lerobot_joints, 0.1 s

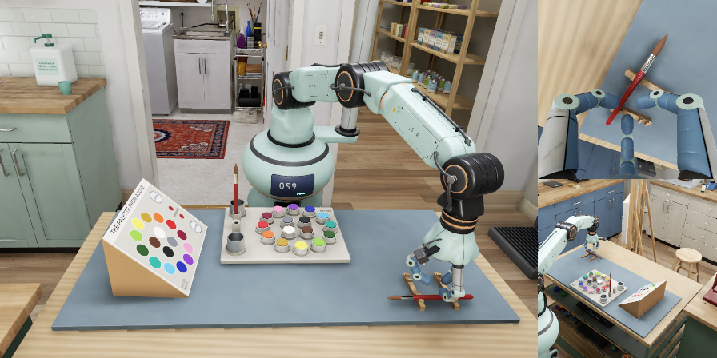R joints -18 62 41 -2 71 -160, 643 219 53, 0 0 -100, -100 2 0, 26, tips 0 -21 132, 18 11 132, -18 10 132. Torso joints 285. Base. Camera 1213 -171 591, -89 7 -45, 6 100 3
{"j1.pos": -18.5, "j2.pos": 61.7, "j3.pos": 40.7, "j4.pos": -2.4, "j5.pos": 70.8, "j6.pos": -159.9, "grip.pos": 18, "thumb_x.pos": 0.0, "thumb_y.pos": -20.9, "thumb_z.pos": 132.4, "index_x.pos": 18.2, "index_y.pos": 10.7, "index_z.pos": 132.1, "middle_x.pos": -18.5, "middle_y.pos": 10.5, "middle_z.pos": 132.2, "t1.pos": 285.4, "forward.pos": 0.0, "left.pos": 0.0, "turn_left.pos": 0.0}

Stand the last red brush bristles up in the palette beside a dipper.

{"j1.pos": -18.4, "j2.pos": 61.8, "j3.pos": 41.3, "j4.pos": -2.5, "j5.pos": 70.2, "j6.pos": -160.0, "grip.pos": 18, "thumb_x.pos": 0.0, "thumb_y.pos": -21.1, "thumb_z.pos": 132.4, "index_x.pos": 18.2, "index_y.pos": 10.8, "index_z.pos": 132.0, "middle_x.pos": -18.5, "middle_y.pos": 10.5, "middle_z.pos": 132.1, "t1.pos": 285.4, "forward.pos": -0.1, "left.pos": 0.2, "turn_left.pos": 0.0}
